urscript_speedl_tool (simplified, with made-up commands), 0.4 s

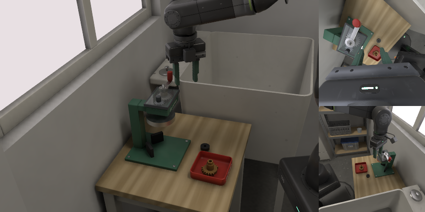R 50 498 954, 0 100 1, 96 0 27, 48. Camera 761, -4 53 85, 100 7 0

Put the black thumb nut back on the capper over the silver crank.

speedl(in_tool([-0.070, 0.063, 0.180, 0.00, 0.00, -1.85]), a=5)
rq_move(144)
